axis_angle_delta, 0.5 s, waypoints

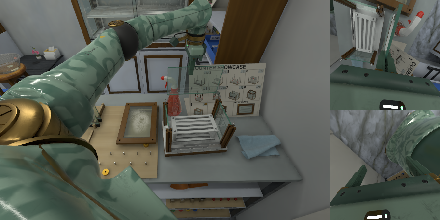R -9 -254 641, 1 0 -100, -32 95 -1, 110. L 582 376 1180, 0 1 -100, 67 74 1, 5. Base. Camera 87 56 1517, 51 49 -71, 69 -72 0

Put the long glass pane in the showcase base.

right position: 0.0 0.0 0.0; rotation: -0.14 -0.86 0.49 0.1
left position: -3.3 -2.7 -0.4; rotation: -0.83 -0.56 0.04 2.0; gripper: 0.0
base: 0.0 0.0 0.0
